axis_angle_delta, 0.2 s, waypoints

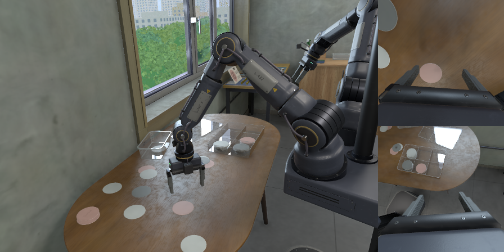R 398 -473 1064, 43 27 -86, 54 -84 0, 88. L 453 346 812, 0 0 -100, -50 -87 0, 110. Base. Camera -168 956 1398, 65 -67 -37, -73 -68 -6

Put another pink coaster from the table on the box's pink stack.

right position: 0.0 0.0 0.0; rotation: -0.98 0.13 -0.17 0.1
left position: -1.4 4.0 -1.1; rotation: 0.72 0.39 0.58 0.2
base: 0.0 0.0 0.0
